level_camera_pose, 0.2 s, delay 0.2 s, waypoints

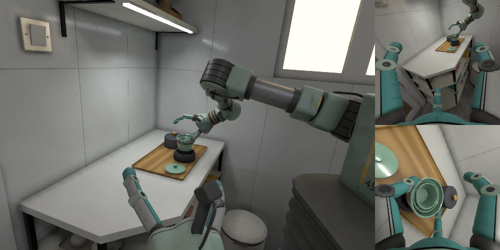R 3 321 926, -77 59 24, -2 -40 92, 97, tips 0 -50 145, 56 33 147, -47 29 146. L -14 221 290, -23 7 97, 92 -30 24, 142, tips 0 82 147, 71 -41 147, -71 -41 147. Base. Camera 1202, 2 29 96, 100 -7 0
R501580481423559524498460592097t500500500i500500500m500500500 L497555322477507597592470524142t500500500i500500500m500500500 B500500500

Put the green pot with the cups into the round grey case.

R501580481423559524498460592082t500511498m512486498
